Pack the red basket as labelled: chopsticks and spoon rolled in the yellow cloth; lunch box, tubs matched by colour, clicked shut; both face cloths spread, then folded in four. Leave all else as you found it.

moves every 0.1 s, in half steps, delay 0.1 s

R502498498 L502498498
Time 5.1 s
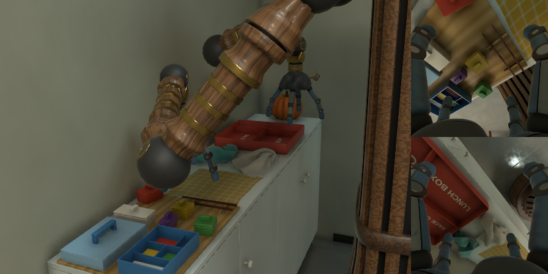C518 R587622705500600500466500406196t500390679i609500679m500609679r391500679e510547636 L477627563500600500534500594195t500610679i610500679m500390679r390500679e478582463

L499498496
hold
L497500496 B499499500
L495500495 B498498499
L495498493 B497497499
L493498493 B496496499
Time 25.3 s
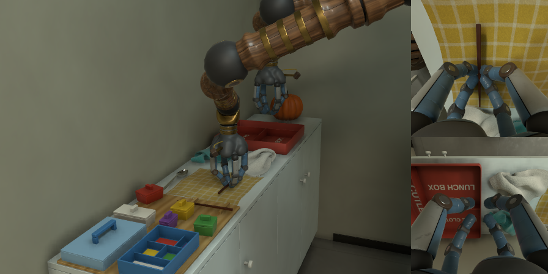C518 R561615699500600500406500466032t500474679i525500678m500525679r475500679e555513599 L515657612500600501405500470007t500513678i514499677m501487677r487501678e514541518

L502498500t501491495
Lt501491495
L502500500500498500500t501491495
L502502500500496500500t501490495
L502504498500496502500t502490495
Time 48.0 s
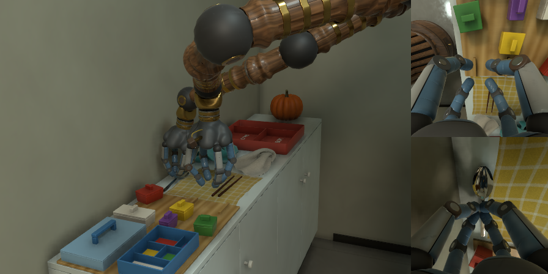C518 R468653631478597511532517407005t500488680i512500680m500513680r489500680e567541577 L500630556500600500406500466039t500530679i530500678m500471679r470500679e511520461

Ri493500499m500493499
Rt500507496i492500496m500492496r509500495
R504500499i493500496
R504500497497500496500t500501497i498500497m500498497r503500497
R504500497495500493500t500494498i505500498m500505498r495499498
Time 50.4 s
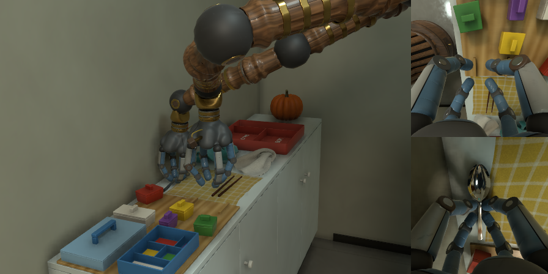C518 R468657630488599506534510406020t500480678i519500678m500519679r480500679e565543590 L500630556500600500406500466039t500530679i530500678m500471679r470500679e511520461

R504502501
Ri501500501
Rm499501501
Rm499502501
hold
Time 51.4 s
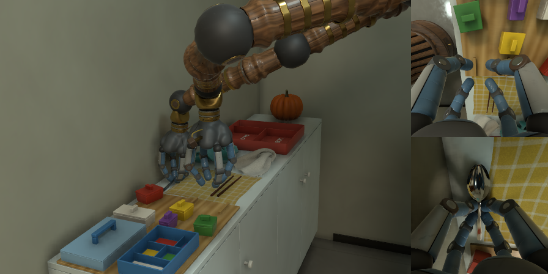C518 R467657629488599506534510406013t500484680i515500679m500516679r483499680e565543591 L500630556500600500406500466039t500530679i530500678m500471679r470500679e511520461

Rt500507496i490500495m500490495r511501494
Rt500509496i489500494m500488494r513501494
hold
Rr510502495
hold
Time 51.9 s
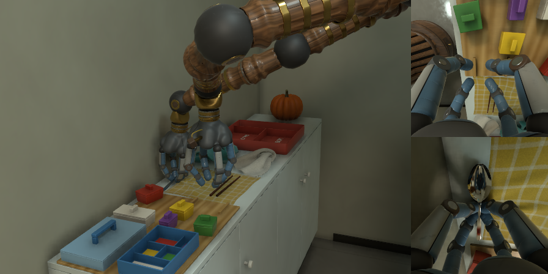C518 R467658630488599506534510406007t500487678i512501678m502513678r486498678e565543591 L500630556500600500406500466039t500530679i530500678m500471679r470500679e511520461

hold
hold
R506496499
R506490499
R506482499
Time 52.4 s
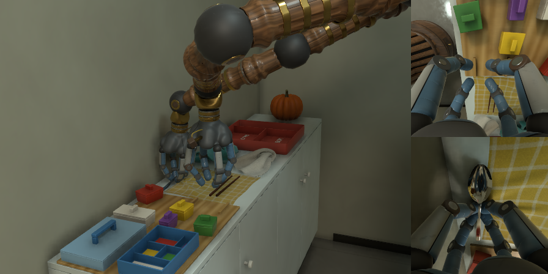C518 R467657630488599506534510406003t500488677i510500677m500511677r488499677e565543590 L500630556500600500406500466039t500530679i530500678m500471679r470500679e511520461

R508474499
R512472498t500502501i499500502m500499502r502501501
R516474496498500500500
R522480495498500498500t500503501i497500501m500497501r504501501
R526484495t500506499i494500499m500494499r506500499
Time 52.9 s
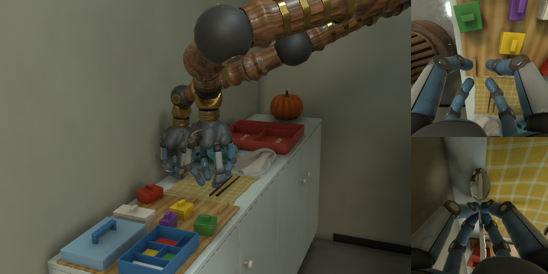C518 R470652629487599505534509406005t500488680i512500680m500513680r487500680e565539582 L500630556500600500406500466039t500530679i530500678m500471679r470500679e511520461

R526488495500500498500t500504498i497500498m500496498r504500498
R525488493499500496500t500507496i491500495m500491495r509500495
R523490493t500507496i490500495m500490495r510500495
R522492495t500506497i491500496m500492496r508500496
R518494498500500498500
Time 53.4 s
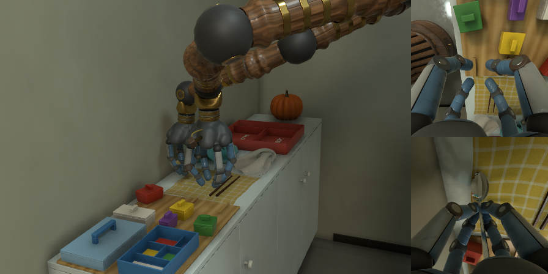C518 R476649627489599505534508406003t500489680i510500680m499511680r489500680e566537574 L500630556500600500406500466039t500530679i530500678m500471679r470500679e511520461

R512494498
R508496499
hold
hold
hold
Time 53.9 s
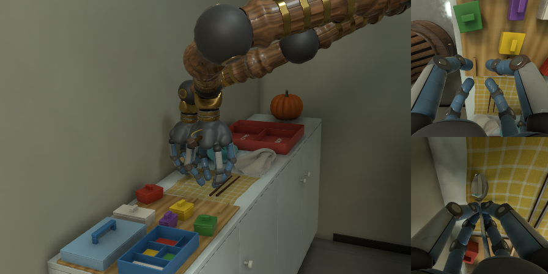C518 R477649626490599505534508406003t500489680i510500680m499512680r488500680e567537573 L500630556500600500406500466039t500530679i530500678m500471679r470500679e511520461

R508498501500500498500
R514498500502500498500
R518496498504500497500
R522496495503500496500
R523496493503500494500
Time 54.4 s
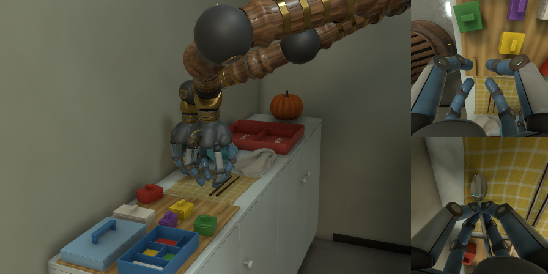C518 R480649626492600506534508406003t500489680i510500680m499512680r488500680e568537570 L500630556500600500406500466039t500530679i530500678m500471679r470500679e511520461

R526496495505502493500
R528496496505502495500
R528496494503500496500
R528496494503500494500
R526496495505500493500
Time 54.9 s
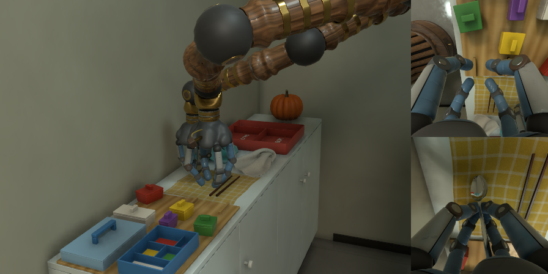C518 R487648624497599510534510407003t500489680i510500680m499512680r488500680e570538564 L500630556500600500406500466039t500530679i530500678m500471679r470500679e511520461

R526496497505500493500
R528496494505500493500
R527496492505500493500
R526496495505500493500
R526494497505500495500
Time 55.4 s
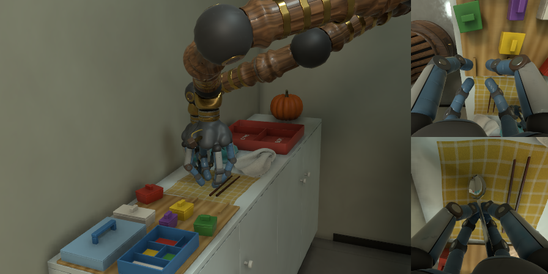C518 R493648623504599515535513407003t500489680i510500680m499512680r488500680e573539559 L500630556500600500406500466039t500530679i530500678m500471679r470500679e511520461

R526496495503500496500
R524496495503502494500
R520498495
R516498498504500497500
R512498500502500498500
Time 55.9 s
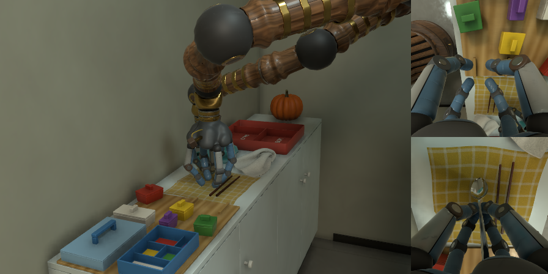C518 R499647622508598518534514407003t500489680i510500680m499512680r488500680e576540555 L500630556500600500406500466039t500530679i530500678m500471679r470500679e511520461

R508496501
hold
R502498500
hold
hold
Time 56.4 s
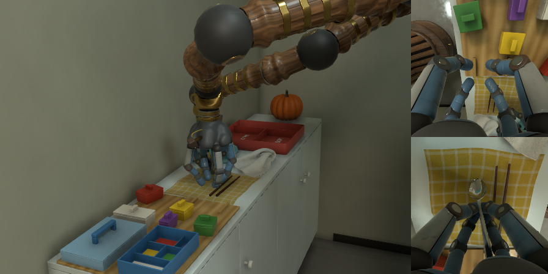C518 R500647621509598518535514407003t500489680i510500680m499512680r488500680e576539555 L500630556500600500406500466039t500530679i530500678m500471679r470500679e511520461

hold
R506498499
R512500496
R515500494498500502500
R517500492496500503500
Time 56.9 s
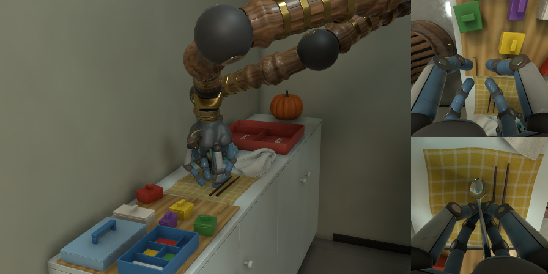C518 R501647621508598518535514407003t500489680i510500680m499512680r488500680e577539553 L500630556500600500406500466039t500530679i530500678m500471679r470500679e511520461

R519498491496500501500
R521500491496500501500
R521502491494500503500
R521502491494500503500
R521504491494500503500
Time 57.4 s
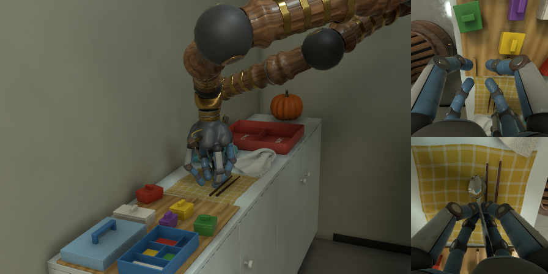C518 R506648618506599514534511407003t500489680i510500680m499512680r488500680e579538549 L500630556500600500406500466039t500530679i530500678m500471679r470500679e511520461

R519508493492500503500
R515512494490500503500
R514514496490500503500
R510514497491500505500
R510514499493500505500
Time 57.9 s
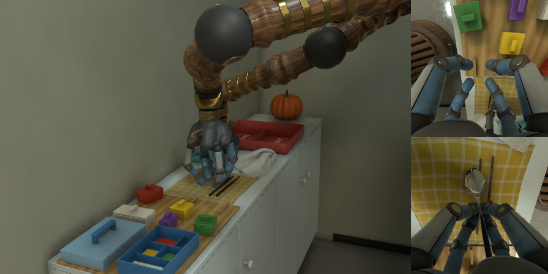C518 R509651616503600506534505406003t500489680i510500680m499512680r488500680e579538548 L500630556500600500406500466039t500530679i530500678m500471679r470500679e511520461

R508512499492500503500
R506510499492500503500r508500496
R506508499494500503500m501491496
R506504499496500503500t500507497r509500496e499510508
R504500499
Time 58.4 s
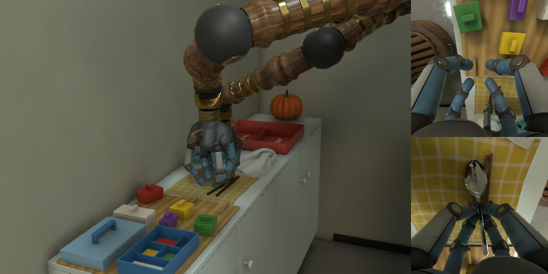C518 R510655615500600500534500406003t500489680i510500680m500512680r488500680e578538549 L500630556500600500406500466039t500530679i530500678m500471679r470500679e511520461

Ri491500495m500491495r509500495
Ri490500495m500490495
Rt500507496r510500495
Rr510500495
R500500502t500508496i489500494m500490494
R499500504m500489494
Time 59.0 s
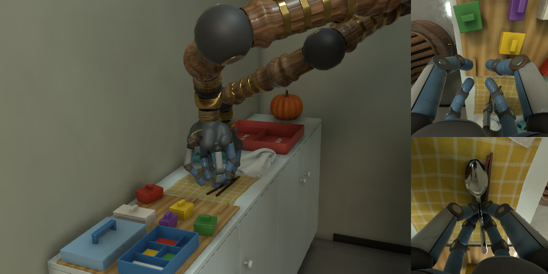C518 R511655615500600500534500406003t500489680i510501680m500511681r489500680e578539550 L500630556500600500406500466039t500530679i530500678m500471679r470500679e511520461

R499500504r511500494
R498500502
Ri488499494
Rm501488494
Rr512500494
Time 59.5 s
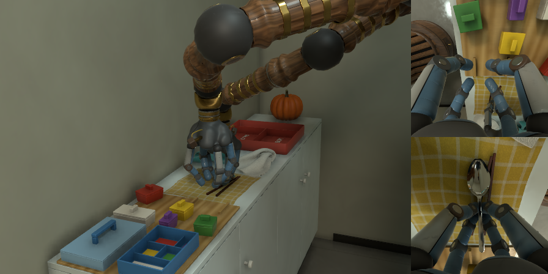C518 R510655616500600500534500406002t500490680i510500680m499511680r489500680e578539551 L500630556500600500406500466039t500530679i530500678m500471679r470500679e511520461

Rt500509495i488500493
Rr512500493
hold
R502500500
hold
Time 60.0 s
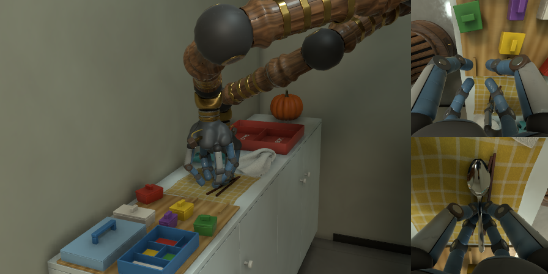C518 R510655616500600500534500406002t500490680i510500680m500511681r489500680e578539551 L500630556500600500406500466039t500530679i530500678m500471679r470500679e511520461

R502498500
hold
hold
Rm500488493
hold
Rt500503497i494500495m500494495r506500495
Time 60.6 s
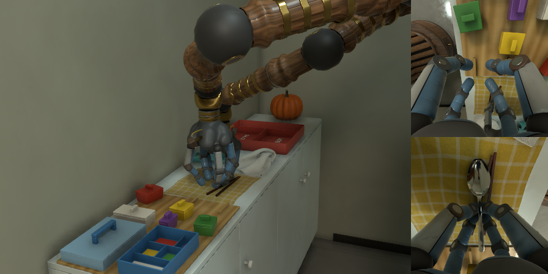C518 R509655615500600500534500406002t500490680i510500680m499511680r489500680e578539551 L500630556500600500406500466039t500530679i530500678m500471679r470500679e511520461

Rt500492499i506500498m501505498r495500498
Rt500485501i514500499m501513499r488500499
Rt500486501i513500500r488500500
Rt500493500
Rm500504500
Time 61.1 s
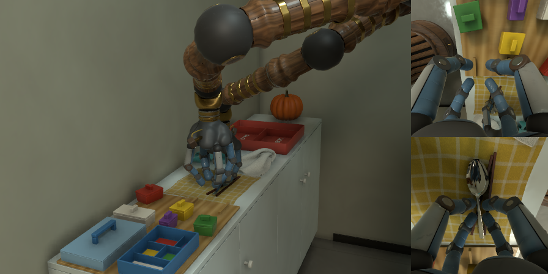C518 R509655615500600500534500406028t500475680i523500679m500523679r477500679e578539551 L500630556500600500406500466039t500530679i530500678m500471679r470500679e511520461

Rt500500499i502500500r498500500
hold
hold
hold
hold
Rm500501500 Lt500501500m500499500r499500500
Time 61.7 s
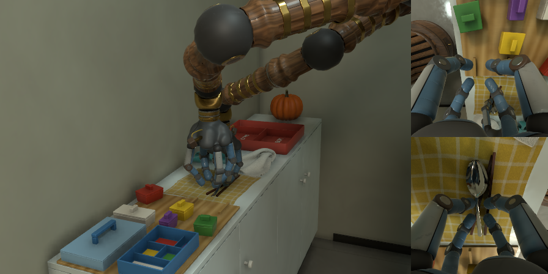C518 R509655615500600500534500406030t500475679i525500679m500524679r475500679e578539551 L500630556500600500406500466039t500530679i530500678m500471679r470500679e511520461

R502492502t500494500i506500500m500506500r494500500 L505500507502500500500t500503500i503500500m500497500r497500500
R502486502498500500500t500492500i508500500m500508500r492500500 L508502515
R504478499496500503500 L513504524504500497500
R504474501494500503500 L516506530506500497500
R506468501492500503500 L517508534508500497500m500499500
